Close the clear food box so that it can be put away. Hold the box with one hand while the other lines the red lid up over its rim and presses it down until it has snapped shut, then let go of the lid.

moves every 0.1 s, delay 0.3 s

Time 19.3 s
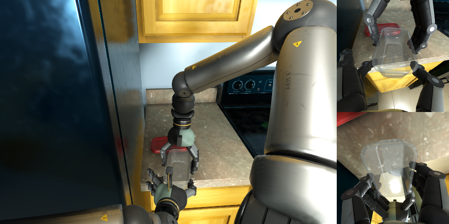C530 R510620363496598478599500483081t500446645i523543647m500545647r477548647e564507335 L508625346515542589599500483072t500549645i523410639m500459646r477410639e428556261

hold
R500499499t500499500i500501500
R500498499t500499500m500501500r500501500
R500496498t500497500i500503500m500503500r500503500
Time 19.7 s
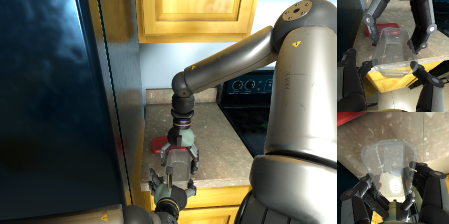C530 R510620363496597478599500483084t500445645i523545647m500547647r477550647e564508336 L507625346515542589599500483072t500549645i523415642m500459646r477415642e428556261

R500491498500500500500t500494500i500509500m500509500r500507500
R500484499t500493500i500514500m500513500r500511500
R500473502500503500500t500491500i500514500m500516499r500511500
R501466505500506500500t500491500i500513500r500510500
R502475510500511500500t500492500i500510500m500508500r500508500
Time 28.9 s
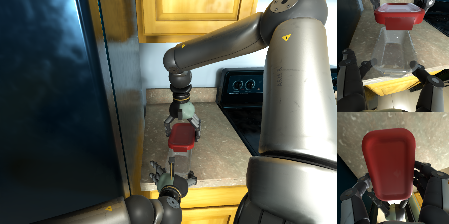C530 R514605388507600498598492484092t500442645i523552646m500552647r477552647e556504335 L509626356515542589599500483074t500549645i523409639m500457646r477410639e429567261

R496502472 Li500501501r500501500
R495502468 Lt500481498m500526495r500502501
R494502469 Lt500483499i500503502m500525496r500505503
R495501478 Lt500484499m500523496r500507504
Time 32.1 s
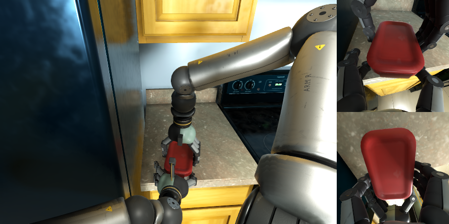C530 R511616369499600504599502484092t500442645i523551646m500551647r477551647e571510334 L509626356515542589599500483071t500548645i523421645m500459646r477422645e429567262

hold
hold
R500501498
R500504499
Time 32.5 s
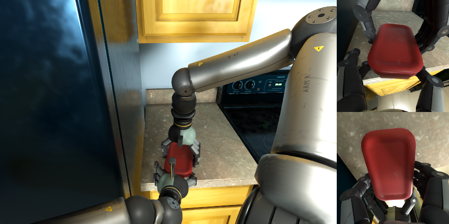C530 R512617369499600504599502484092t500442645i523551646m500551647r477551647e571510334 L509626356515542589599500483071t500548645i523421645m500459646r477422645e429567261

R500505499
R500507499
R500509499
R500510499
R500511499
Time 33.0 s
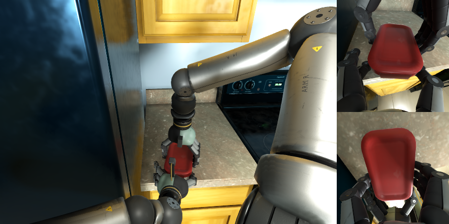C530 R511617369499600504599502484092t500442645i523551646m500551647r477552647e571511335 L509626356515542589599500483071t500548645i523421645m500459646r477422645e429567262

R500512499
R500513499
hold
hold
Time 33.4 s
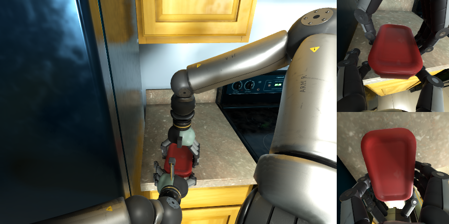C530 R511618370499600505599501484091t500442645i523551646m500552646r477552647e570511336 L509626357515542589599500483071t500548645i523421645m500459646r477422645e429568262

R500509499 Lt500479498m500530494
R500506499 Lt500493500m500510499
R500504499 L500499500t500501500m500500501
R500501499 Lm500499500
R500500499 L500498500t500501500
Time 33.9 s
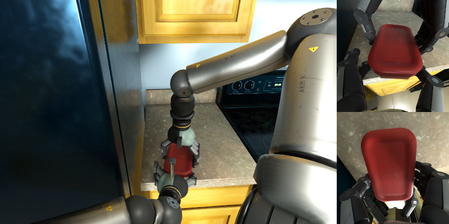C530 R511618370499600504599501484091t500443645i523552646m500552646r477552646e570511336 L509626357515542589599500483072t500548645i523421645m500459646r477422645e429568263

R500499499 L499497498m500500499
R500498498 L499497493t500502501m500498500
R500497498 L498497487t500509501i500492496m500491500r500492496
L497498476t500516500i500486492m500485500r500485491
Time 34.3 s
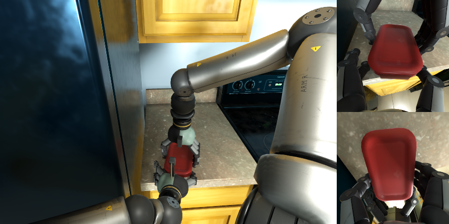C530 R511618369499600504599501484091t500443645i523552646m500552646r477552647e571511335 L509626356515542589599500483076t500551645i523421645m500457646r477422645e429567262

R500497499 L496498466t500516500i500486492m500483500r500484490
R502494502501499500500 L497497462t500512499i500489492r500485490
R506491507501497500500 L498497464t500506499i500491493r500489492
R512492516500495501500 L500498473t500501499i500496496
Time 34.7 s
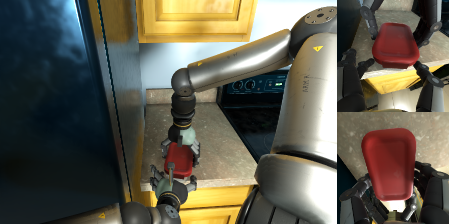C530 R511617369499600504599502484091t500443645i523552646m500552646r477552647e571510334 L508625349515542589599500483097t500561646i523412640m500446647r477413640e426566260

R518494525500493500500 L501499483i500495496m500499500r500496497
R524497534500490500500 L501499492t500498500r500497498
R527498539500488500500 L500499497t500498500i500495496
R529499541500487500500 Lt500498500
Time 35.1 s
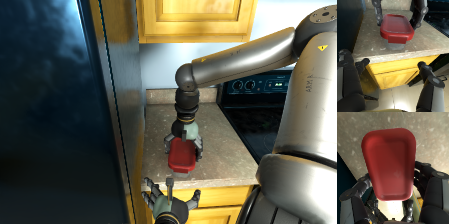C530 R515615375498600504599502490091t500443645i523552646m500552646r477552647e573510333 L508624336515542589599500483113t500568645i523405636m500438647r477400631e420566258

R529498541501487500500 Lt500497500i500496496
R529498541501488500500 Lt500498500
R529498540501488500500 Li500497497
R529498541501487500500
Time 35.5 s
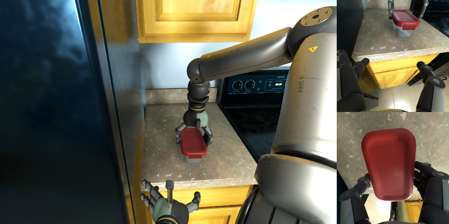C530 R527614392497600503600502508091t500443645i523552646m500552646r477552647e571510334 L508624335515542589599500483111t500566645i523400632m500437647r477397629e420566257

R529498541501487500500
R528498540501487500500
R528499540501488500500
R529498540501488499500 Li500496496
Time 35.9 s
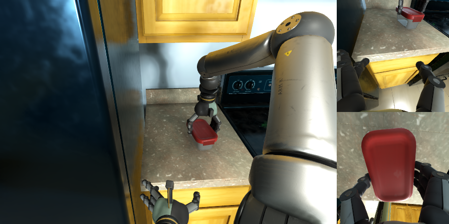C530 R539614411497600503596503527091t500443645i523552646m500552646r477552647e565512338 L508624335515542589599500483109t500564645i523401632m500437647r477398629e419566257

R528498540501488500500
R524498536501490500500
R522498530501491500500
R515500520501493500500e495532511
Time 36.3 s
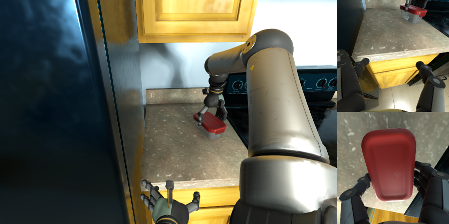C530 R551614429496600502590502544091t500443645i523552646m500552646r477552647e555520346 L508624335515542589599500483109t500564645i523401632m500437647r477398629e419566257

R510503511501496500500
R506504505501498500500
R504504503
R502503501501500500500
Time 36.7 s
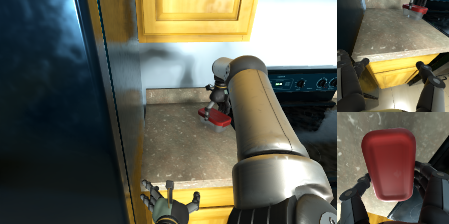C530 R559615441496600501583503555091t500443645i523552646m500552646r477552647e549535353 L508624334515542589599500483109t500564645i523401632m500437647r477398629e419566257

hold
hold
hold
hold
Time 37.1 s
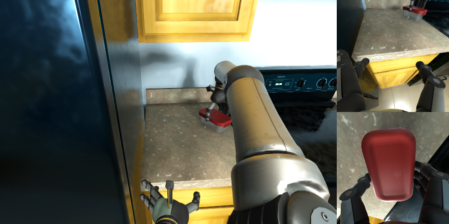C530 R560617444496600502582502557091t500443645i523552646m500552646r477552647e549541355 L508624334515542589599500483109t500564645i523401632m500437647r477398629e419566257

hold
hold
R499498496
hold
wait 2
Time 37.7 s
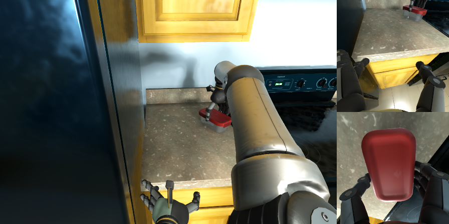C530 R560617444496600502583502556091t500443645i523552646m500552646r477552647e549541355 L508624334515542589599500483109t500564645i523401632m500437647r477398629e419566257

R500499497t500514501i500492500m500492500r500492500
R500500497t500499500i500500501m500500501r500500501
Ri500501500m500501500r500501500
Rm500501500
Rt500501500i500501500m500501500r500501500
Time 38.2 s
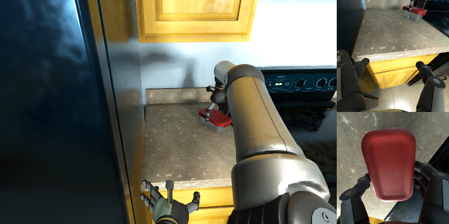C530 R560618444496600502583502556092t500442645i523552646m500552646r477552647e549541355 L508624334515542589599500483109t500564645i523401632m500437647r477398629e419566257

R500498497t500499500i500501500m500501500r500501500
R500494496502499500500t500496500i500505500m500505500r500505500
R499489494504500499500t500493500i500508500m500508500r500508500
R498482492507500499500t500492500i500510500m500510500r500510500 L500499498
R498477491509500498500t500491500i500510500m500511500r500511500e505458484
R499475489510500498500t500493501i500511500m500511500r500508500 Le499503500
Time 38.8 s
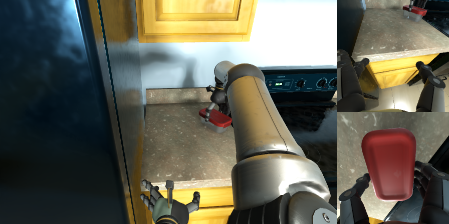C530 R560617444496600503582501557098t500439644i523555647m500555647r477555647e550539354 L508624334515542589599500483109t500564645i523401632m500437647r477398629e419566257

R499476487510500498500t500496501r500507500
R496481479507500498500t500497501
R494487470t500498500
R492491462501500500500
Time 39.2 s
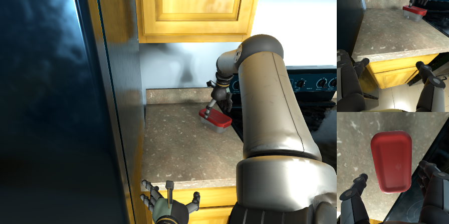C530 R560609441498599516582492556121t500429644i523568647m500569647r477568647e552521347 L508624334515542589599500483109t500564645i523401632m500437647r477398629e419567257

R491492458e511474475
R491493459e510478477
R493494464e507483480
R494496475e506490487
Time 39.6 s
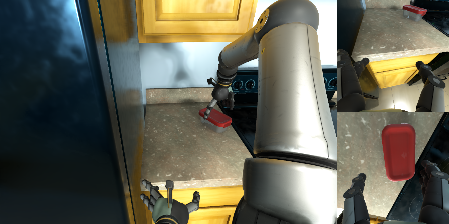C530 R557603430500597523582487556126t500427645i523572647m500572647r477572647e556505336 L508624335515542589599500483109t500564645i523401632m500437647r477398629e419567257

R497498484e506497493
R498498492e503500499
Re500501502
hold
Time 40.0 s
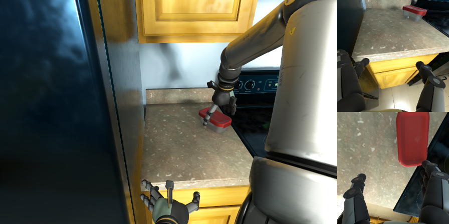C530 R554601416500597523582487556126t500426645i523572647m500572647r477572647e561496326 L508624335515542589599500483109t500564645i523401632m500437647r477398629e419567257

R500499498
hold
hold
R501499499
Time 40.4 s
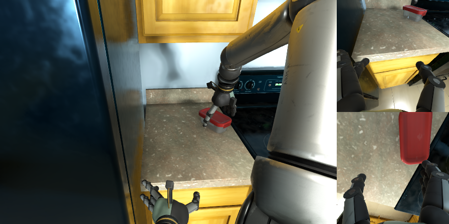C530 R554600414500597522582487556126t500426645i523572647m500572647r477572647e562496325 L508624335515542589599500483109t500564645i523401632m500437647r477398629e419567257

R501499500
hold
hold
hold
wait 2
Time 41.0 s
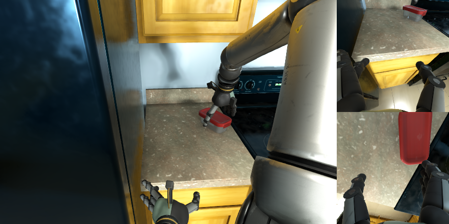C530 R554601414500597522582487556126t500426645i523572647m500572647r477572647e562496325 L507624335515542589599500483109t500564645i523401632m500437647r477398629e419567257

hold
hold
hold
hold
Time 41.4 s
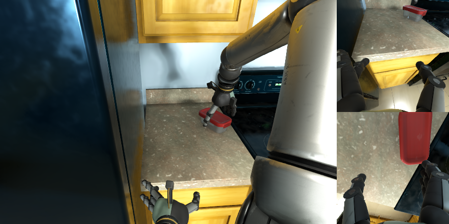C530 R554601414500597522582487556126t500426645i523572647m500572647r477572647e562496325 L508624335515542589599500483109t500564645i523401632m500437647r477398629e419567257

hold
hold
hold
hold
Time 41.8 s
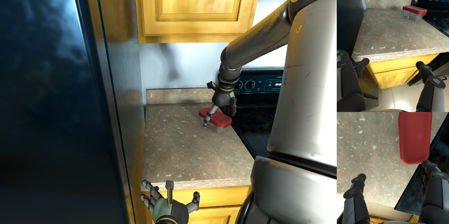C530 R554601414500597522582487556126t500426645i523572647m500572647r477572647e562496325 L508624335515542589599500483109t500564645i523401632m500437647r477398629e419567257

done
